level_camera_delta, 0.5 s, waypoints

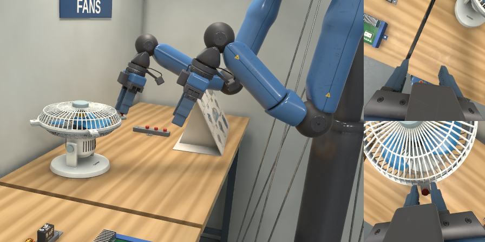R -172 334 1280, -30 94 -17, -49 0 87, 27. L 14 269 992, -37 93 0, 1 0 100, 66. Base. Camera 1376, 2 27 96, 100 -8 0

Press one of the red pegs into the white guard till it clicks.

R501500501500500500473 L501500501500500500500 B500500500
